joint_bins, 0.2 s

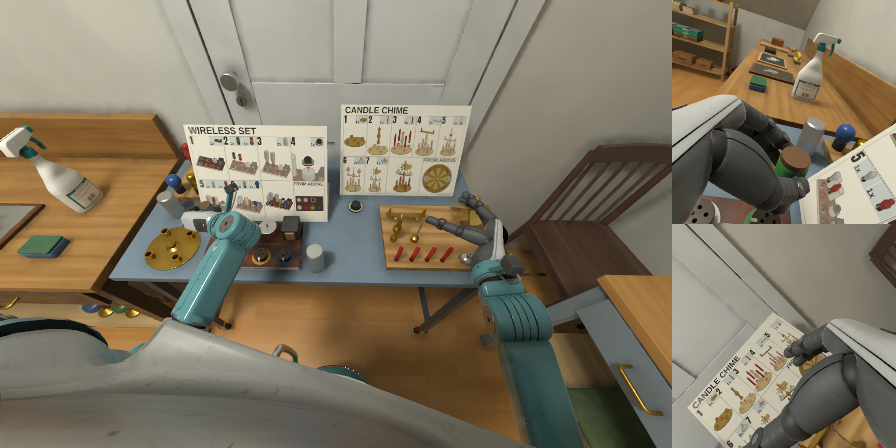R joints -2 15 -16 124 -4 -28 107, 491 -120 261, 61 79 -6, 79 -61 -6, 96, tips 15 -12 123, 21 106 124, 4 106 125. L joints 1 13 0 109 -51 -86 141, 422 483 140, 71 48 -52, 55 -83 -3, 23, tips 16 -28 124, 22 -66 125, 4 -66 125. Torso joints 359. Base. Camera 122 21 626, 58 17 -80, 28 -96 0

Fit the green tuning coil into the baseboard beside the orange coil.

128 128 128 128 128 128 128 255 128 128 128 128 128 128 128 128 128 127 128 128 126 127 131 131 23 128 128 128 128 128 128 128 128 128 128 128 128 128
